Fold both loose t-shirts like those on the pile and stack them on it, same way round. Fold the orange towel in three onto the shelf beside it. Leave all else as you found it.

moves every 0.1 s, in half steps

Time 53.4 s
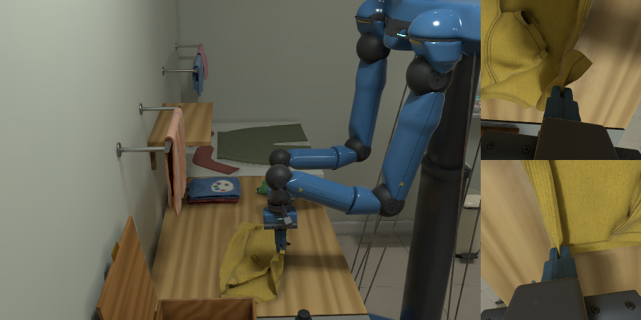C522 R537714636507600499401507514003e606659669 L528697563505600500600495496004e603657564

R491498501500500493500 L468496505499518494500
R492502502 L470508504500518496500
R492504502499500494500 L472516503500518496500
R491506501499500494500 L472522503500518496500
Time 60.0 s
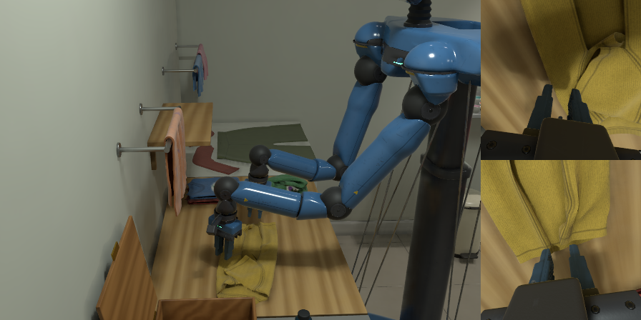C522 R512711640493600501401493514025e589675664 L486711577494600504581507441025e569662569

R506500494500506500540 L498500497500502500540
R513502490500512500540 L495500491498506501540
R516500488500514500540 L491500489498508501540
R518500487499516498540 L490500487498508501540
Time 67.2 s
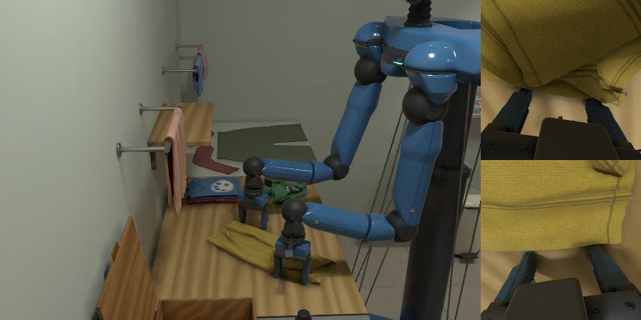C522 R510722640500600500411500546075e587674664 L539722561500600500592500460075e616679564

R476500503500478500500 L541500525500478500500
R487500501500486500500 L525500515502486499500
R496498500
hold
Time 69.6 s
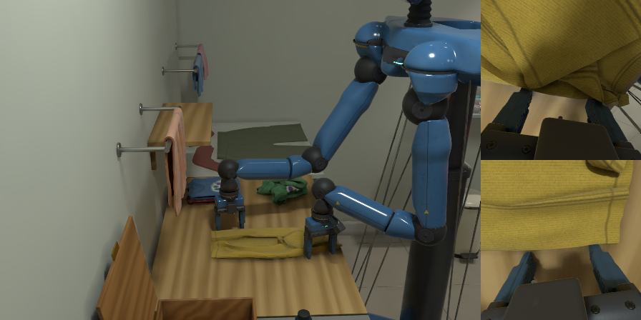C522 R490722635500600500403501475075e566664658 L564722595500600499595500532075e634678558

L504500514502492499500
R499500498500498500500
hold
hold
hold
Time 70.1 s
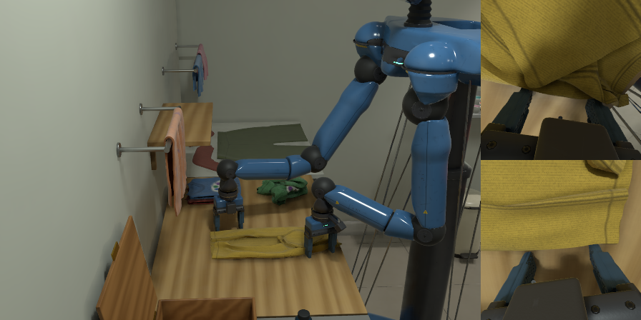C522 R489722635500600500404500473075e565664658 L564722596500600500594500534075e633678558

L502480496501498502490
L502462492504494502490
L501456490507492503490
L501460490507490503500
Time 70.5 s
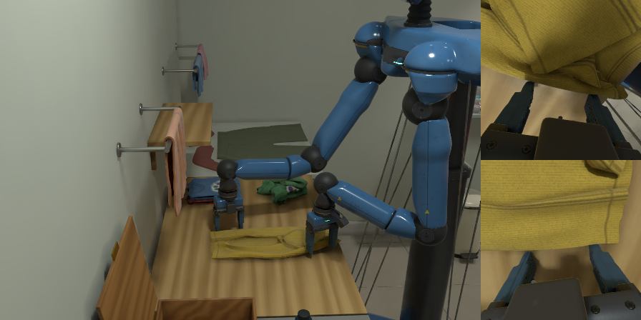C522 R489722635500600500404500473075e565664658 L564716594499600503593500538065e634678558

L500472493504484502493
L502486499503480501495
L501492502501476502500
L501492502501474502505
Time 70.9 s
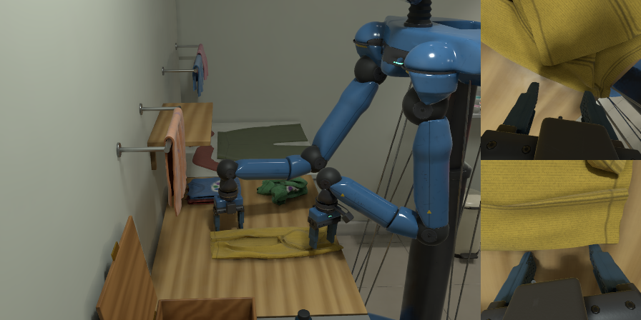C522 R489722635500600500404500473075e565664658 L565712594497600505587500549060e636677558

L503490501501472502500
L504492502501470502500
L504494502501470502500
L502492503502468503500
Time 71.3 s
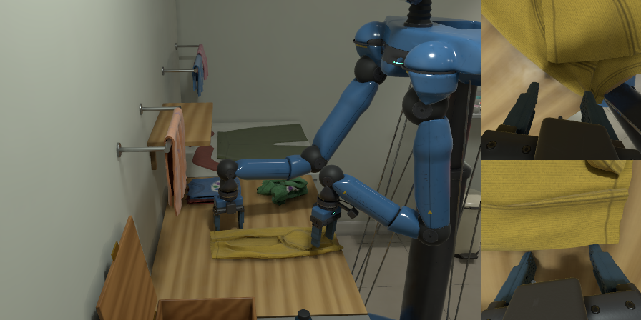C522 R489722635500600500404500473075e565664658 L565710594494600505572501569060e636677557

L503492505502468503500
L505494509501468502500
L504496511503468501500
L504496511503468501500
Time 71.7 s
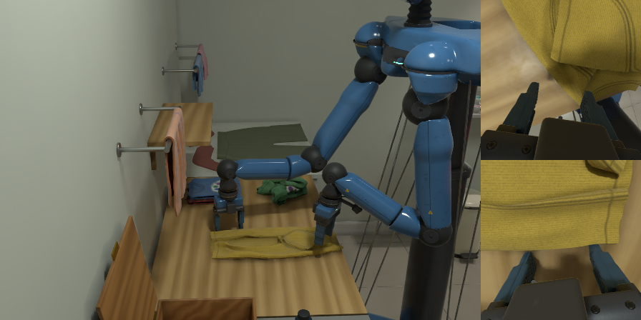C522 R489722635500600500404500473075e565664658 L566709596491600504553501585060e637677556

L504496514501470502500
L505496516502472503500
L504498519502472503500
L504498519501472502500
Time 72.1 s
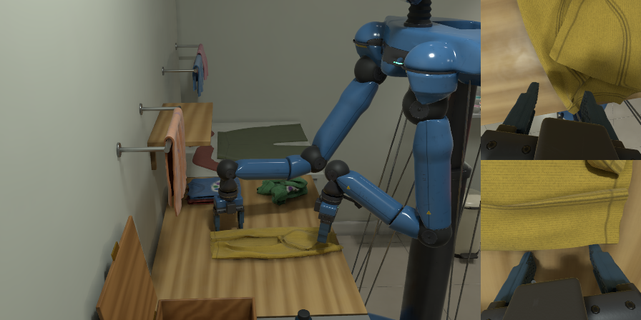C522 R489722635500600500404500473075e565664658 L567708599488599503532501595060e636677555

L504498519501476502500
L505500520501478502500
L503500521503480501500
L502498520503482501500
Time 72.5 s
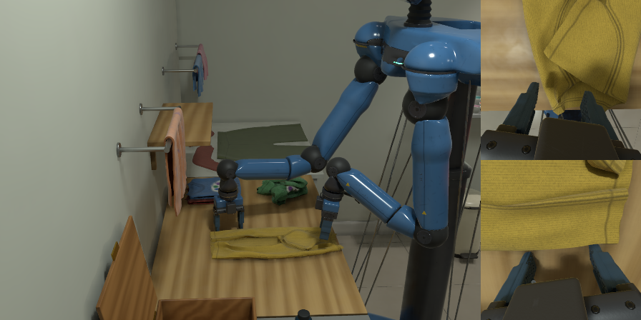C522 R489722635500600500404500473075e565664658 L568708604487599502515500599060e633677555

L503498517500484500500
L504500514500488500500
L502500508
hold
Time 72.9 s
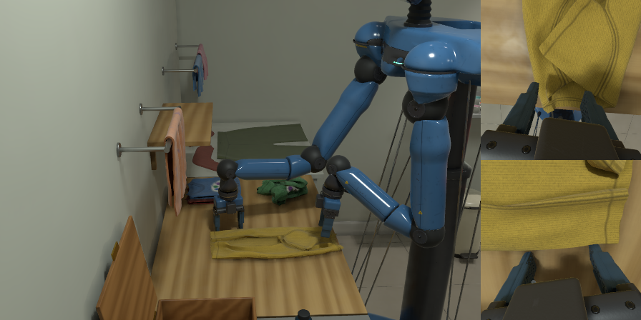C522 R489722635500600500404500473075e565664658 L568708607486599501506500600060e632678556

hold
L502504503499500498488
L507508508501500497476
L511512510500502496500
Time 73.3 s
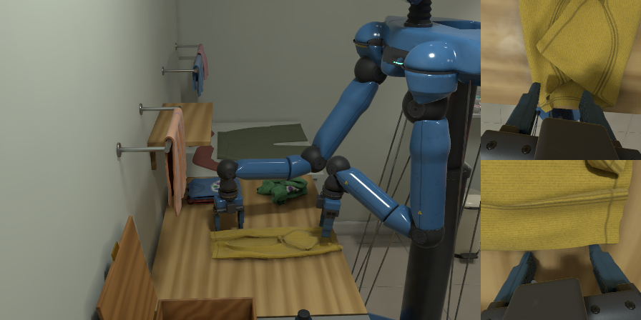C522 R489722635500600500404500473075e565664658 L569709608488599501506500600049e631678556

L513514513499504494468
L514516515500504493500
L514516515500504493485
L514516515500504493500
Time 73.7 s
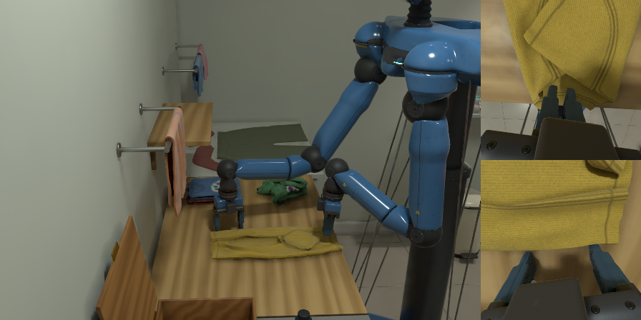C522 R489722635500600500404500473075e565664658 L572713611493600501509500600012e630678556

L514514515499502494488
L512512512500502496500
L508510509501502497500
L505510504501502497500
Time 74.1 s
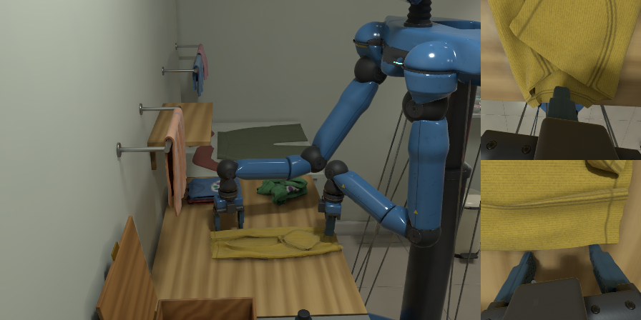C522 R489722635500600500404500473075e565664658 L574716613496600500511500599000e629678557

L501510502501500497500
L500514500501500497500
L500518500499500498500
L500520500498500497500
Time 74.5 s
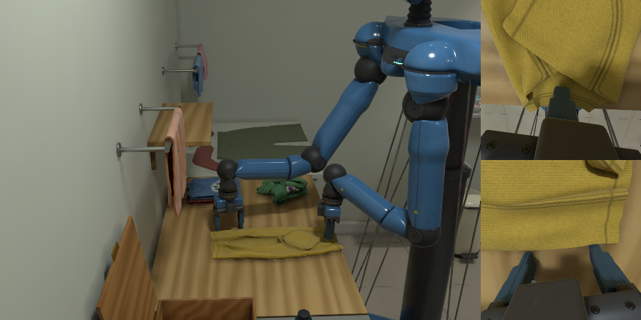C522 R489722635500600500404500473075e565664658 L574719613498600500511500599000e629678557

L500520500
L499516498501500497500
L499512498499500498514
L500506496493500500510
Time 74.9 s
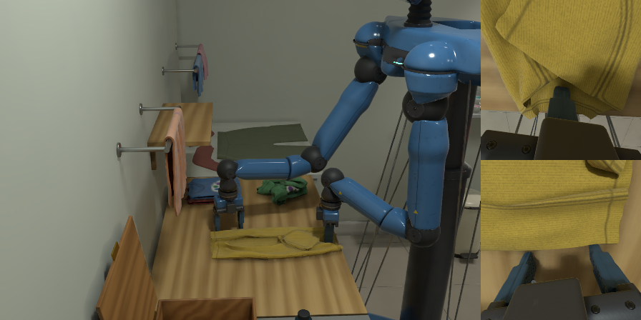C522 R489722635500600500404500473075e565664658 L574722613500600499511501599000e629678557

L500500493489500502518
L499500491492500502500
L499500491497500499527
L500500488
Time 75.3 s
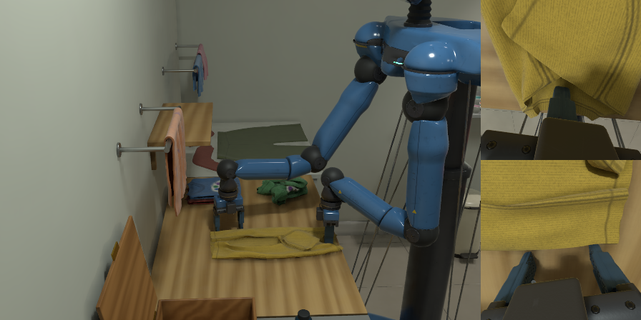C522 R489722635500600500404500473075e565664658 L574722612500600494511506599000e628678558

L500500488500500500536
L498500489
L498500489500500500526
L499500491503500501500
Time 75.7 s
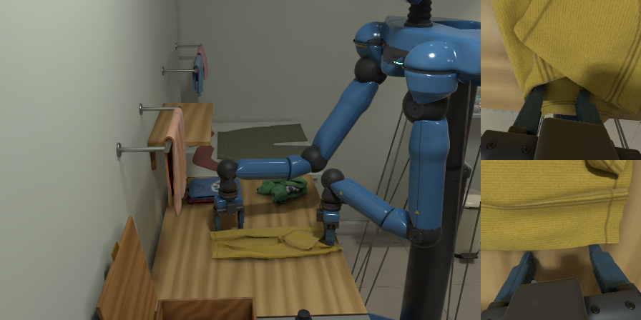C522 R489722635500600500404500473075e565664658 L574722609500600495511505599045e630678557

L499502491503500501509
L498500489502500499500
L498500489502500499509
L501502490
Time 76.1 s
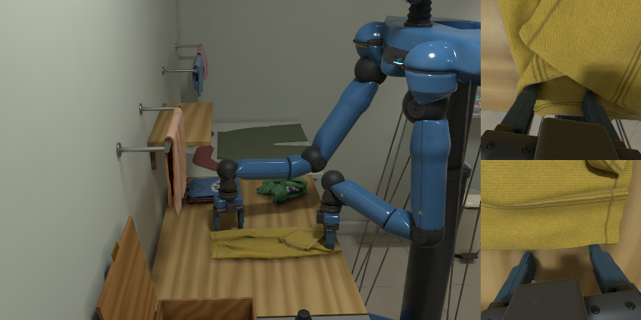C522 R489722635500600500404500473075e565664658 L573722607500600497511503599063e632678556

L501500490500500500509
L498500489500500500500
L499502491
L500500496
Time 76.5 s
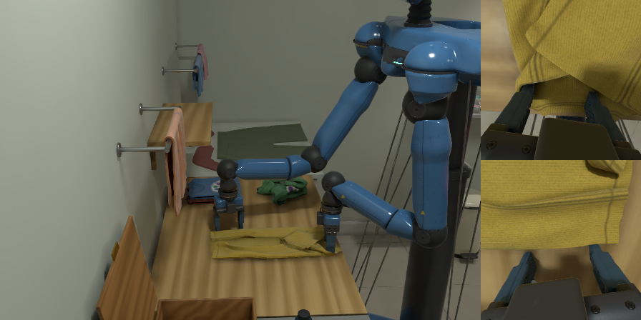C522 R489722635500600500404500473075e565664658 L573722605500600497511503599072e633677555

hold
L499492498501500502500
L499482498502500503500
L498472501502500508500
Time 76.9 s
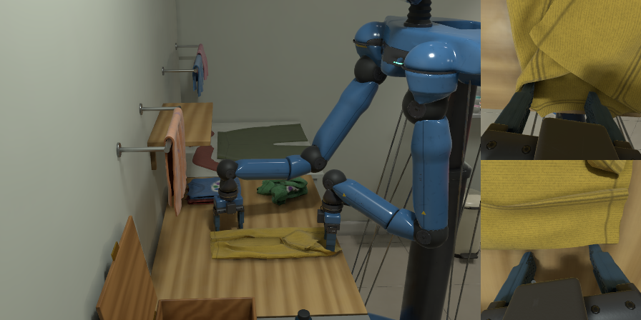C522 R489722635500600500404500473075e565664658 L573720604499600498511502599072e634677554

L498466501502500508500
L498464501502500508500
L498466501502500508500
L498472501502500508500
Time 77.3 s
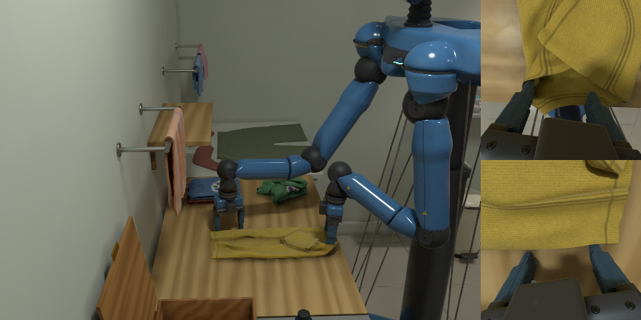C522 R489722635500600500404500473075e565664658 L573712605491600500511501599072e634677553

L498478501503500505500
L500488500
hold
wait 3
R500498500501500502467 L497498499500502500470
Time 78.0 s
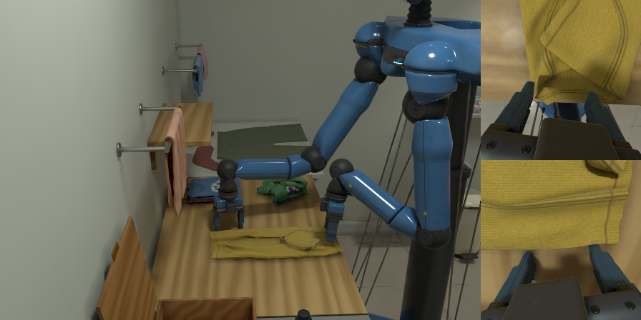C522 R489722635500600500404500473075e565664658 L573710605490599501511500599072e635677553

R501496502 L488498496500506500500
R499496503498502501500 L478498490500510500500
R499494503 L468498486500514500500
R499494503499502503500 L463498485500516500500
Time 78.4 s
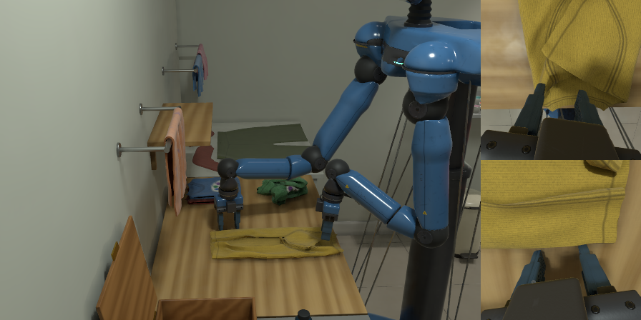C522 R489721635499600499403499474042e566664658 L568710603490599502518499598042e634677555

R499492505498502504500 L457498484498518501500
R499492505498502504500 L453498484498520501500
R499490503498502504500 L447498483500522500500
R498492501498504504500 L445498482500526500500
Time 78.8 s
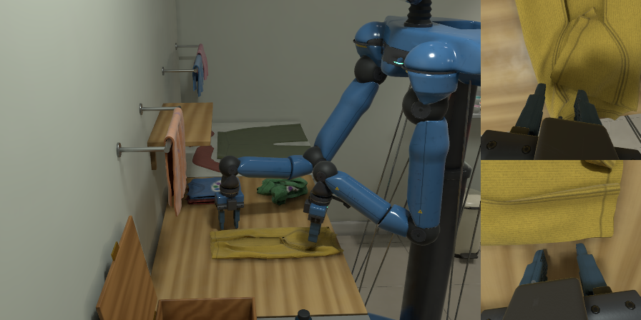C522 R489720636497600498403496475042e568665659 L559709600491599503531500595042e629678561

R497492502498504504500 L440498482499528503500
R498492501497504502500 L436500483499528503500
R498492501498504504500 L434500484500528500500
R497494499498504504500 L432498485500530500500
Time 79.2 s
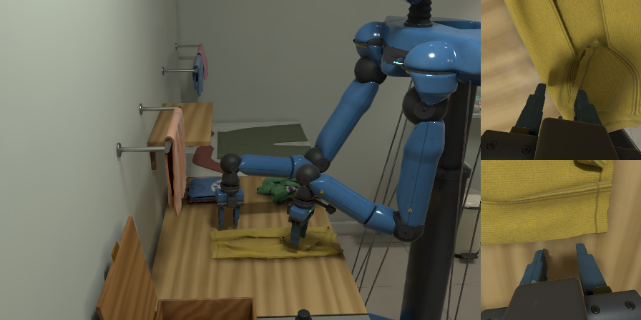C522 R488718636494600496403493479042e569666660 L544709595492599506553499585042e619679566

R497496499498504504500 L430498488498532501500
R496496498497506502500 L428498492498532501500
R497496495498506501500 L426500493498532501500
R494496494498506501500 L425500496498532504500
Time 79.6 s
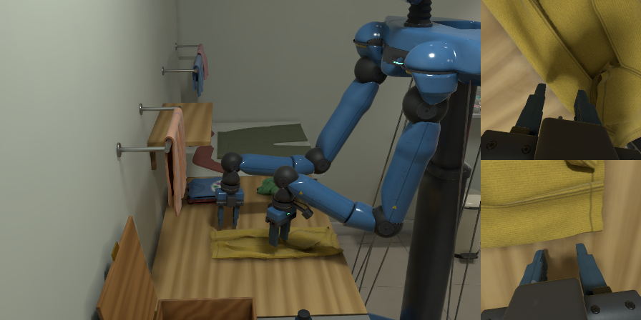C522 R488717636492599494402491483042e569666660 L527709593493600507572500569042e604677569

R492498491498506501500 L427502499498532504500
R491498489498506501500 L429504498498532504500
R492498486498506501500 L429506498496530505500
R491498485498508501500 L430506500497530507500
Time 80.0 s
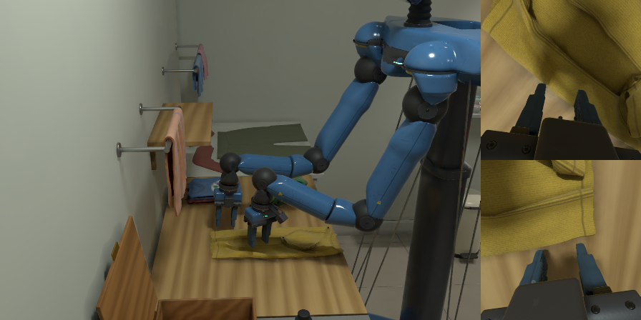C522 R486717633491599493401490488042e568665659 L511710592493599507587503550042e591673572

R490498483 L433508501499530505500
R487498482499506503500 L437508503498528504500
R489498481498506501500 L441508503496526505500
R490498483498506501500 L444510504496524505500
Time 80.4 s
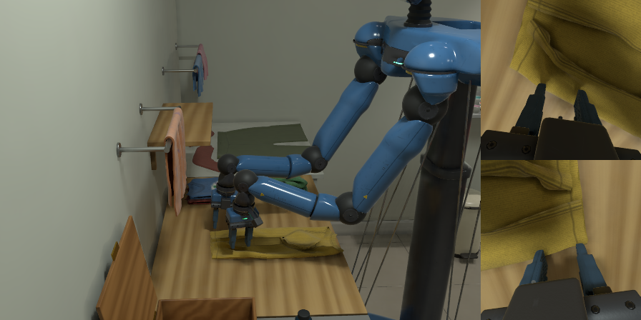C522 R483717629489599493401489493042e565664657 L497712593491599507595506529042e579668573

R491498485 L449510505498522504500
R491498485500504500500 L453508507498522504500
R491500485500504500500 L457506507498520504500
R491500485498504501500 L462506507499516503500
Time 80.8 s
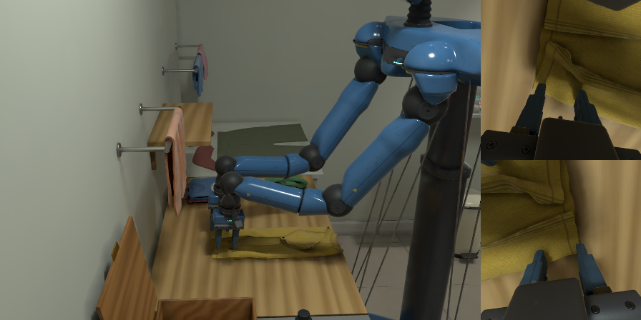C522 R481717626489599493401489496042e563662655 L486715594490599506599509512042e570662575

R492498486 L468506505499514503500
R494498490498502501500 L473504505499512503500
L484502505
hold
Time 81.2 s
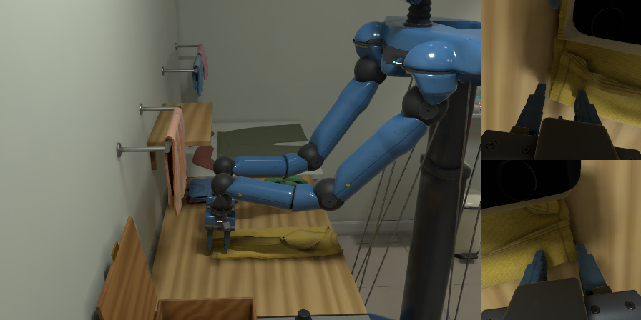C522 R479717623488599492401488498042e562661654 L480716595490599507599510504042e565658576

hold
hold
R500502500501500497500 L502502499499502498500
R497506499501500495500 L500506500500502496500
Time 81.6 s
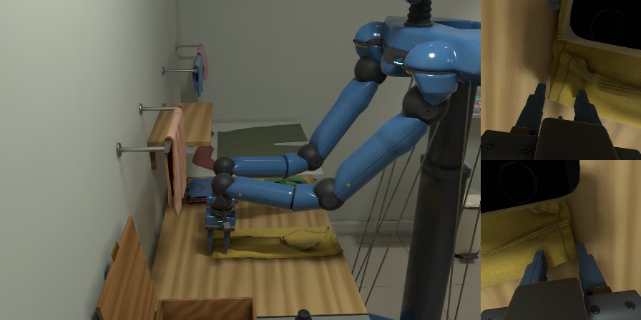C522 R479717624488599492401488498042e561660654 L480716595490599507599510504042e565658576

R493510500502500492500 L497510499500500493500
R493512500501500490500 L499514498499500491500
R493512500501500490500 L500516500498500489500
R496512500503498489500 L500514500498500489500
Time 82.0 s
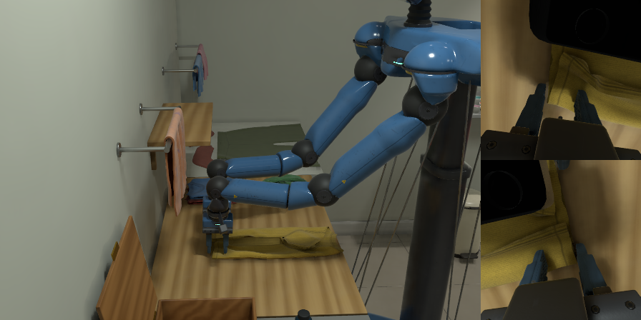C522 R478720623496600494400496498042e556656653 L480719595497600506600503503042e560654576

R496512500502498487500 L500512500498500489500
R496512500501500490500 L500512500499502491500
R496508500500500493500 L500510500500502493500
R497506499500500493500 L502508499500500493500
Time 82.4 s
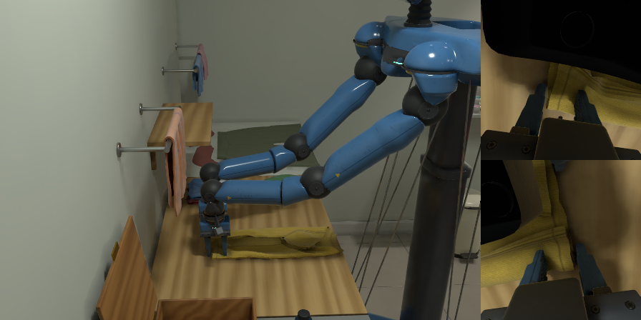C522 R477722623504600495400504497043e549649651 L480722595504600506600496502042e555648577

hold
R498504501500500500493 L500504500499500498493
R503504501500500500500 L503504501
R504504500500500500487 L507502500500500500490
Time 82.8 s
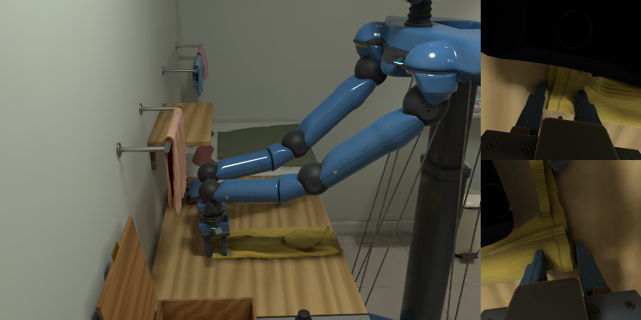C522 R477722623506600495400506497042e547647651 L480722595506600505600494503038e553647578

R507504500501500497500 L507502500501500497490
R507504500501500497482 L507504500501500497490
R507504500499500498500 L507504500501500497500
R507506500501500497492 L507504500501500497495
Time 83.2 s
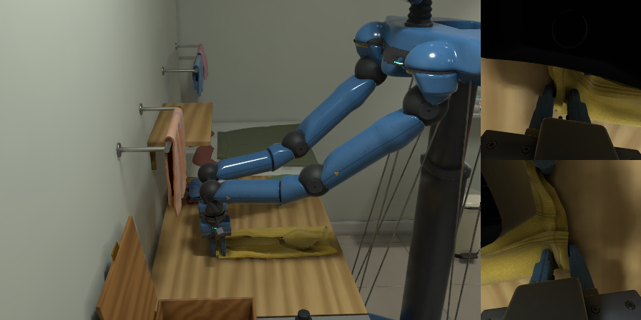C522 R478722623508600495400508497024e548647651 L482722595507600505600492503022e554647577

R507506500501500497500 L507504500500500496500
R507506500500498496494 L507504500500500496494
R508504502 L507504500
R508506502500500500496 L507504500500500500496
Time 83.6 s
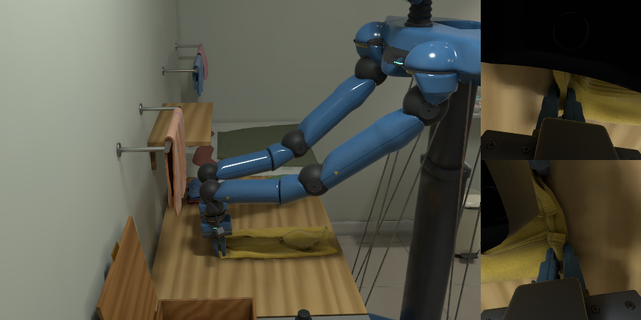C522 R480722623511599495401511496012e547647651 L483722595510599505599490503012e554647578

R510506501 L509502499
R510504501 L509504499
L507504500
hold
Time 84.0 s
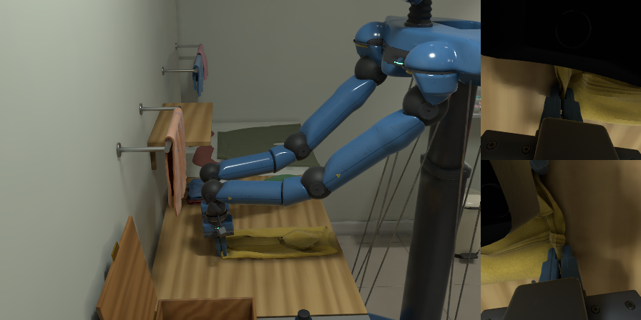C522 R481722624510599495401510496007e550649651 L484722595510599505599490503007e556650577

R503504501
hold
hold
R512496500500500504500 L510496501500500504500
R520488502501500509500 L519488500501500509500
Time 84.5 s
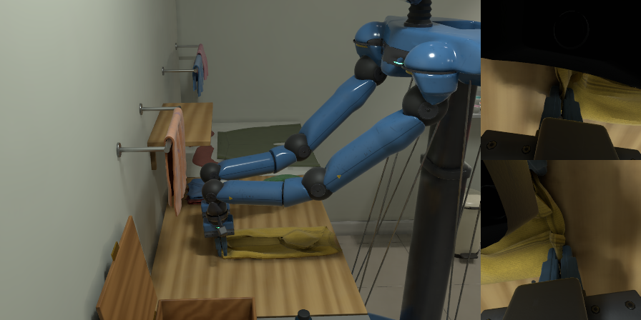C522 R482721624509599495400509497007e552651651 L485721595508599506600491503007e558652577

R524480502500500512500 L523480500500500512500
R526476501499502514500 L524476502499500514500
R528474500499502517500 L525474503499498514500
R526474501499500517500 L526474501499498517500
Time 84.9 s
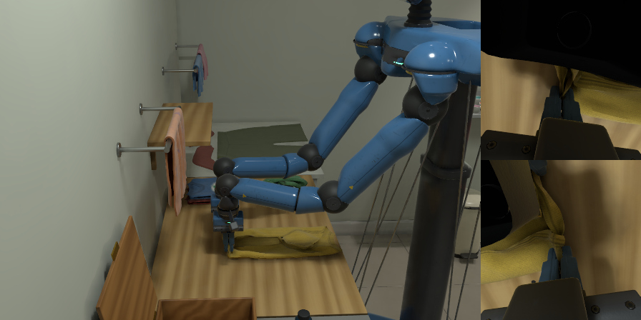C522 R486717624500600495400500497007e563662654 L490717596500600505600500503007e569661576

R529472501500500516500 L526474501499500517500
R531470500500502516500 L529472501500500516500
R533468501499502514500 L531468500500498516500
R534466503500500512500 L533468501498498513500
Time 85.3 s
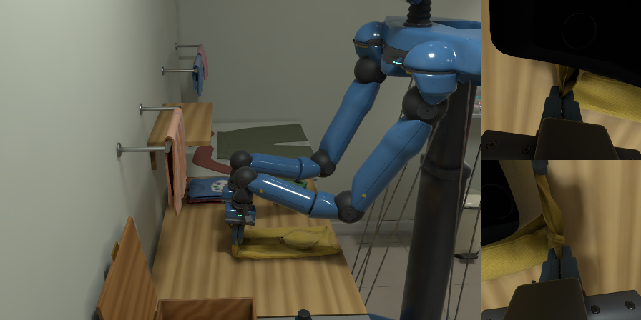C522 R494710624486599494401486498007e575669657 L496710596485599505599515504007e581669574

R536466502500500512500 L533466501499500510500
R535466500500500512500 L533466501499500510500
R536464502500500512500 L535464500500500512500
R538462501500500512500 L536464502500500512500
